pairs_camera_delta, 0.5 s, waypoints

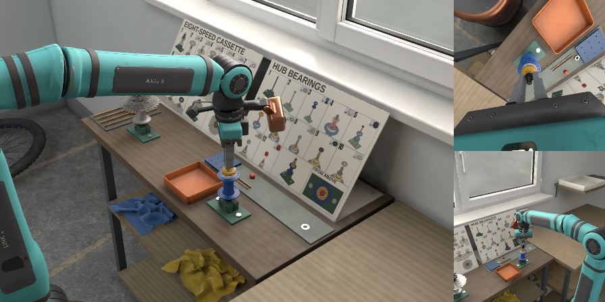R 5 23 1292, 0 84 54, -13 -54 83, 16. Camera 873, 0 -84 -54

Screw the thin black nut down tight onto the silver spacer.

position x=-1 y=+0 z=+0 rotation rx=+0.2 ry=+61.8 rz=+39.6 grip=-16
